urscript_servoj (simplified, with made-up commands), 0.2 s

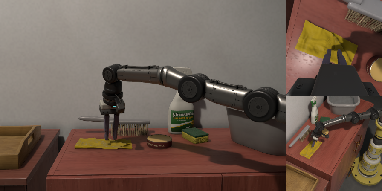R joints -5 82 -8 18 -9 77 39, 705 27 855, 20 -13 -97, -55 -84 0, 18. Camera -82 823 1213, 62 -77 -18, -78 -63 1
servoj([-0.0892, 1.4326, -0.1372, 0.3078, -0.1551, 1.3521, 0.6878])
rq_move(197)

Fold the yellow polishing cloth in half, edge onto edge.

servoj([-0.0871, 1.3675, -0.0972, 0.4035, -0.1574, 1.2795, 0.6968])
